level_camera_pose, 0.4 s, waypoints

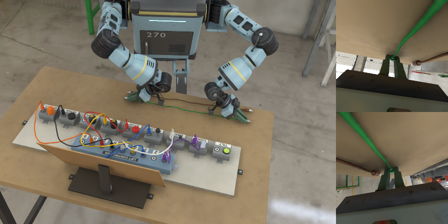R -129 1219 1308, -74 64 18, -22 1 -97, 13. L 401 1219 1187, 75 63 -18, 24 -1 97, 13. Base. Camera 1234, 3 71 71, 100 -4 0
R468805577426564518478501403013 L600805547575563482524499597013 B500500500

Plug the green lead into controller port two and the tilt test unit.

R468798577426564518477501403000 L600798547575564482524499597000
